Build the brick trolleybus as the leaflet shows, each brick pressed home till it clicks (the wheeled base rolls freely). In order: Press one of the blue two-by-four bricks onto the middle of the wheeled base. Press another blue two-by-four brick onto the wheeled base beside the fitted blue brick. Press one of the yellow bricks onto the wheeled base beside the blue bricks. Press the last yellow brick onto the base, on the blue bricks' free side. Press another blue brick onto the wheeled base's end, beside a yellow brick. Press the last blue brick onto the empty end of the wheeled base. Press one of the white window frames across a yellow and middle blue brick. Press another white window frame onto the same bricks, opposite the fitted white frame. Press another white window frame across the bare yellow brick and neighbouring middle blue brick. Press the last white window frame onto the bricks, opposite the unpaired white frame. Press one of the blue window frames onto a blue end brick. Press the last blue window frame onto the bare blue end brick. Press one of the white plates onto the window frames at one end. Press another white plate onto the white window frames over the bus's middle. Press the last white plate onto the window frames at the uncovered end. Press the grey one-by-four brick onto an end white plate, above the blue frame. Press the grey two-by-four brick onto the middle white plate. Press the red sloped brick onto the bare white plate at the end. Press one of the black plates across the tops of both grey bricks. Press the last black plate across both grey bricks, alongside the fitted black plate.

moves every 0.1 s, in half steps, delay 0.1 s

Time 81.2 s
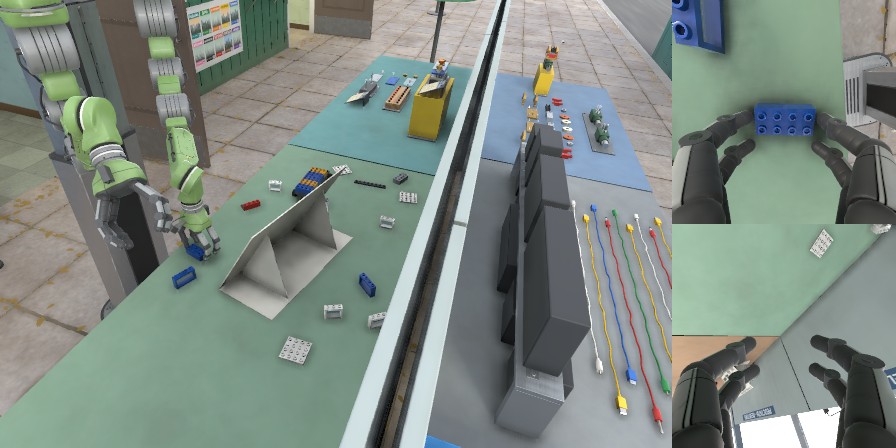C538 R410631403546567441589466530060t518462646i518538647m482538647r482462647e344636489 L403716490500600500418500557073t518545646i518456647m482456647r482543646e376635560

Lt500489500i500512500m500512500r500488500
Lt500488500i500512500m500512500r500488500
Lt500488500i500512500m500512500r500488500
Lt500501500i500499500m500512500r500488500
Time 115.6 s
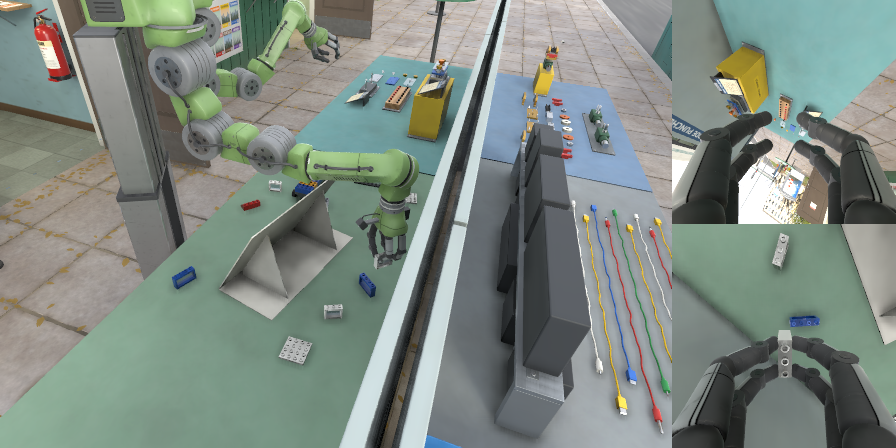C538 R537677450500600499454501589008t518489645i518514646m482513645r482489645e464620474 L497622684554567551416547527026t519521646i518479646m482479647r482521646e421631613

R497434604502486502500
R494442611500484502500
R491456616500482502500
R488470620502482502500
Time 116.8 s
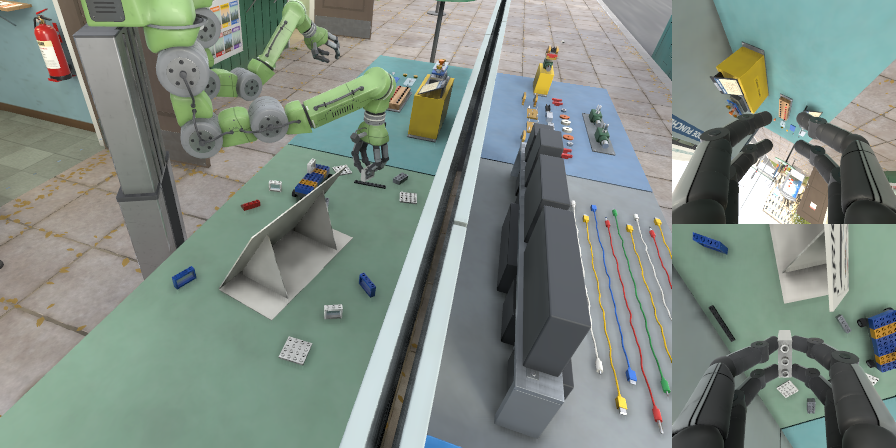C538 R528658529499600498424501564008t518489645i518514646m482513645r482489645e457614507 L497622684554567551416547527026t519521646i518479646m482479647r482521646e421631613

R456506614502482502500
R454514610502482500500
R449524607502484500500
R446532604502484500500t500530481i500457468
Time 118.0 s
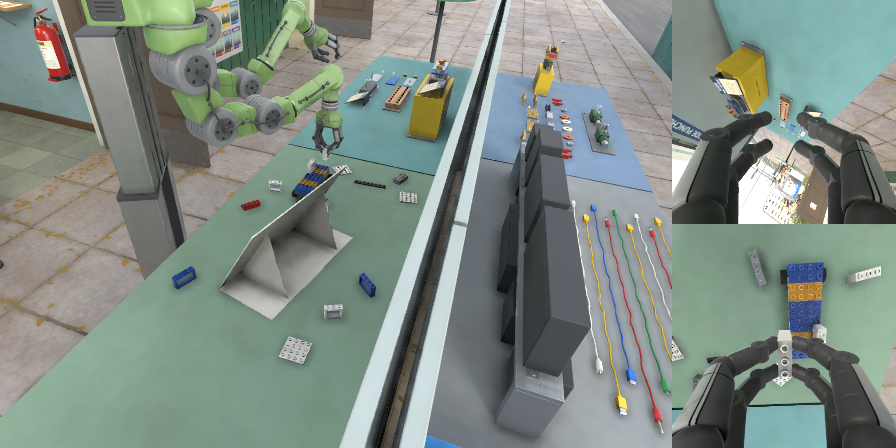C538 R496680593499600497406500535008t518489646i518514645m482513645r482489645e448625534 L497622685554567551416547527026t519521646i518479646m482479647r482521646e421631613

R493524507504498499500
hold
hold
R500496498500500500500
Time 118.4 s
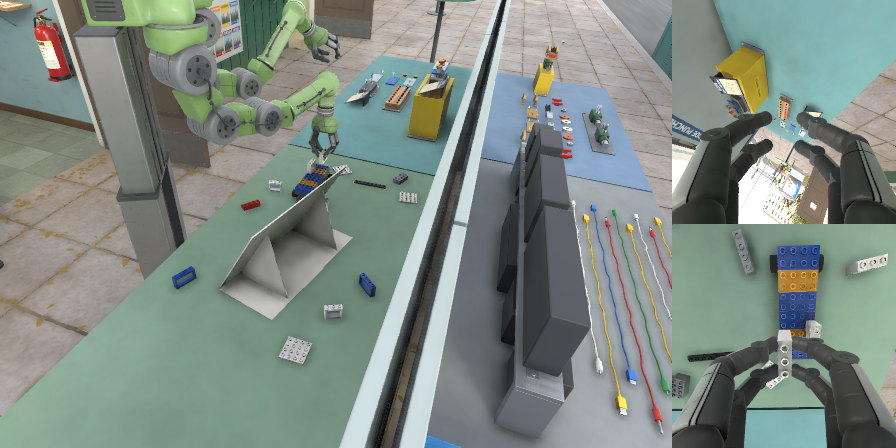C538 R494686596499600499406499533008t518489646i518514645m482513645r482489645e447627536 L497622684554567551416547527026t519521646i518479646m482479647r482521646e421631613

hold
hold
R497500496
hold
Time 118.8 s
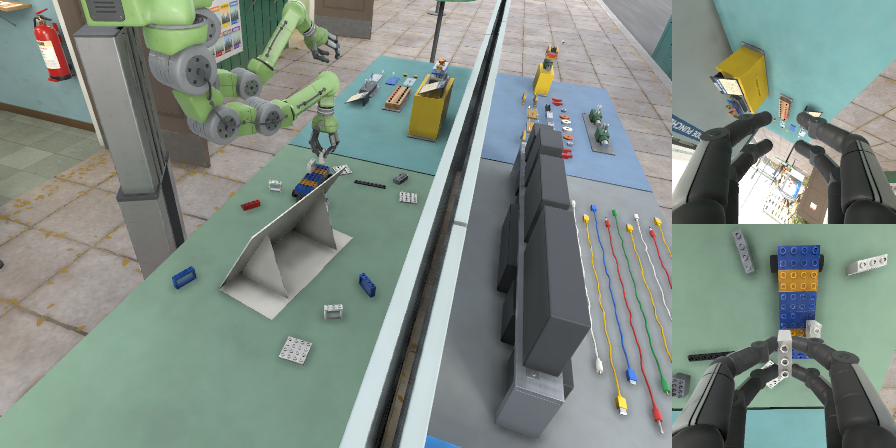C538 R494685597499600498406499533008t518489646i518514645m482513645r482489645e448627536 L497622684554567550416547527026t519521646i518479646m482479647r482521646e421631613

hold
R499504494
R499512492502500498500
R497524493
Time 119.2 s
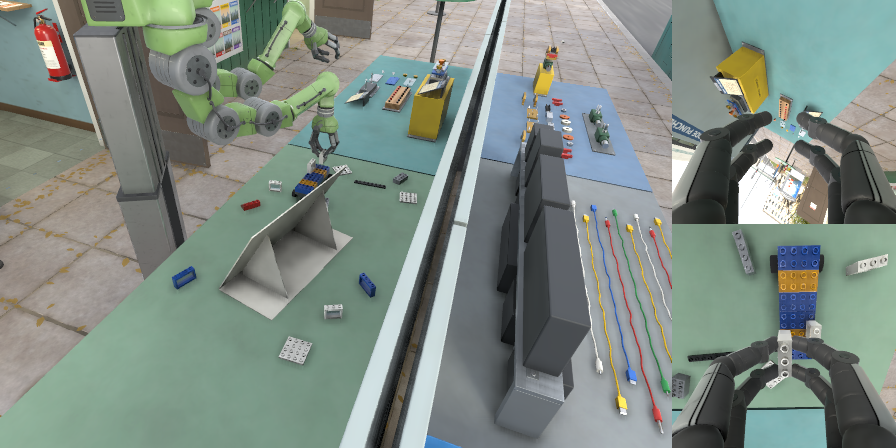C538 R494687596499600499406499533008t518489646i518514645m482513645r482489645e447628535 L497622684554567551416547527026t519521646i518479646m482479647r482521646e421631613

R497534496
R498542498
R498540498
R498526498
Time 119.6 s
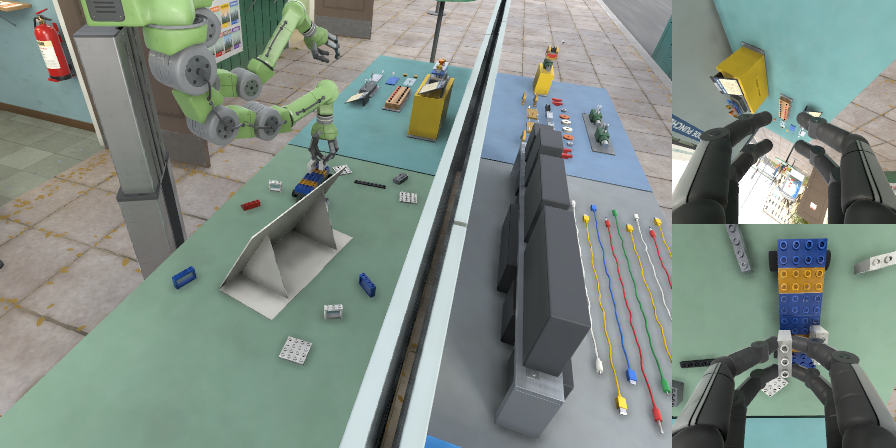C538 R494695596500600499406500533008t518489646i518514645m482513645r482489645e447631535 L497622684554567551416547527026t519521646i518479646m482479647r482521646e421631613

R500512498
R499504496
R497502496
R496502499
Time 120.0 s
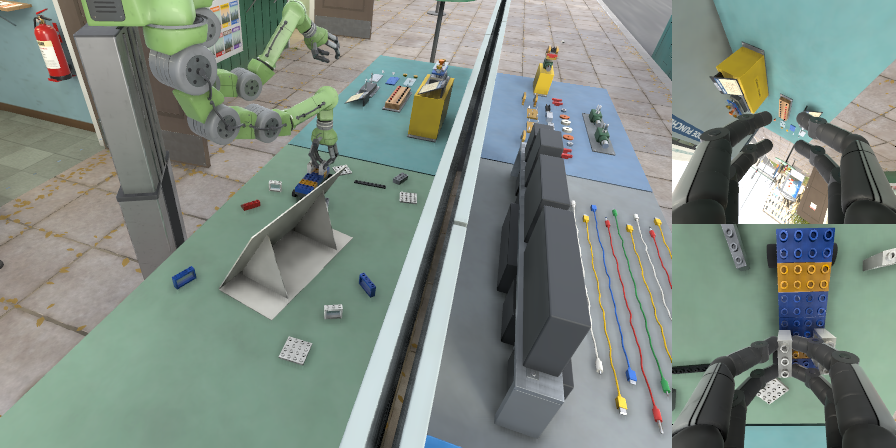C538 R494697596500600499406500533008t518489646i518514645m482513645r482489645e447632535 L497622684554567551416547527026t519521646i518479646m482479647r482521646e421631613

R496502499
R499502496
R503504495
R501506496
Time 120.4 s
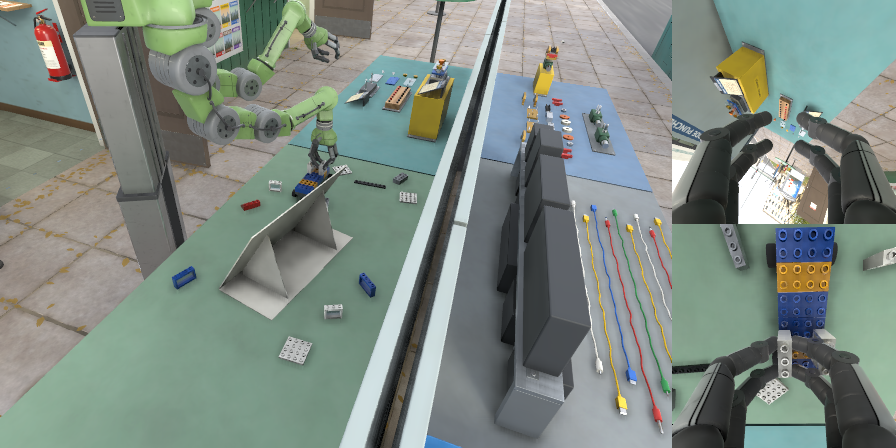C538 R494698596500600499406500533008t518489646i518513645m482513645r482489645e447632535 L497622684554567551416547527026t519521646i518479646m482479647r482521646e421631613

R497508496
R497510496
R497512496
R497512496
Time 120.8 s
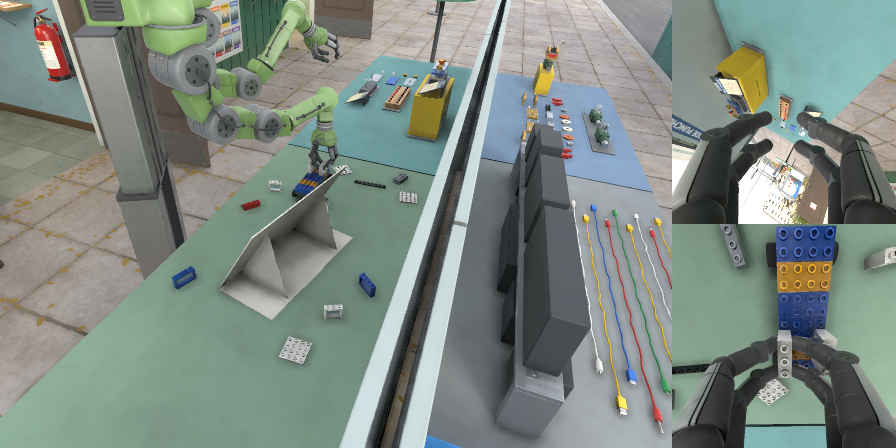C538 R494699596500600499406500533008t518489646i518513645m482513645r482488645e447632535 L497622684554567551416547527026t519521646i518479646m482479647r482521646e421631613

R497512494
hold
hold
R497506494
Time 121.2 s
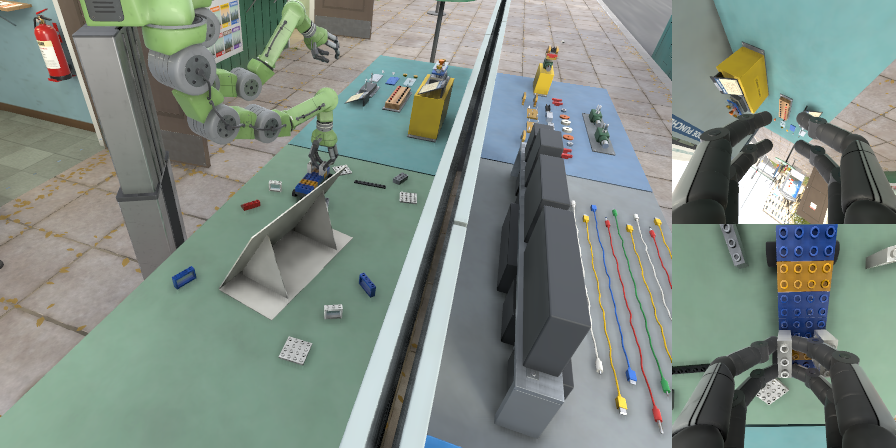C538 R494699596500600500406500533008t518489646i518513645m482513645r482488645e447632535 L497621684554567551416547527026t519521646i518479646m482479647r482521646e421631613

R497500494
hold
hold
hold
